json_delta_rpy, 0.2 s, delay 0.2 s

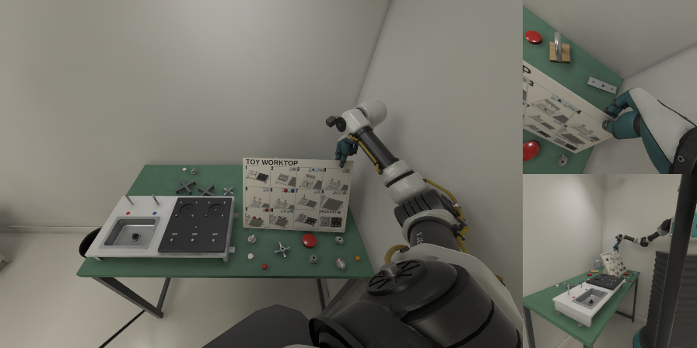R 412 -599 1061, -28 19 -94, 78 -53 -34, 0, tips 16 41 124, 24 54 125, 8 54 126, -10 41 58, -21 40 52. Base. Head -30 44. Camera 62 -49 1568, 62 -36 -70, -50 -87 0

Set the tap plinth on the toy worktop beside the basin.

{"arm": {"position": {"x": 0.0, "y": 0.0, "z": -3.9}, "rotation": {"roll": -0.1, "pitch": 0.0, "yaw": -0.5}, "ring": {"ring_x": -1.1, "ring_y": 0.6, "ring_z": -0.7}, "little": {"little_x": -0.4, "little_y": 1.0, "little_z": -0.6}}}
